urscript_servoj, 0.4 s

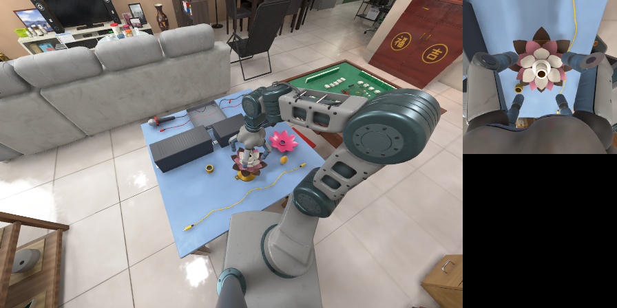R joints 24 -73 -4 123 -1 61 -121, 396 151 194, 0 1 -100, -99 16 0, 111, tips 0 -65 158, 64 0 158, 0 65 157, -65 0 157. Torso joints 586. Base. Head 8 56. Camera 10 172 746, 55 8 -83, 14 -99 0
servoj([0.4153, -1.2767, -0.0772, 2.1485, -0.0096, 1.0645, -2.1156])
rq_move(78)
set_thumb([0.000, -0.065, 0.158])
set_index([0.064, 0.000, 0.158])
set_middle([0.000, 0.065, 0.157])
set_ring([-0.065, 0.000, 0.157])
set_torso([0.586])
set_base([0.000, 0.000, 0.0000])
set_head([0.1382, 0.9772])

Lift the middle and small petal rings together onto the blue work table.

servoj([0.4309, -1.2792, 0.0122, 2.2600, -0.0028, 0.8668, -2.1335])
rq_move(77)
set_thumb([0.000, -0.066, 0.157])
set_index([0.066, 0.000, 0.157])
set_ring([-0.066, 0.000, 0.157])
set_base([0.000, 0.000, -0.0003])
set_head([0.1360, 0.9753])
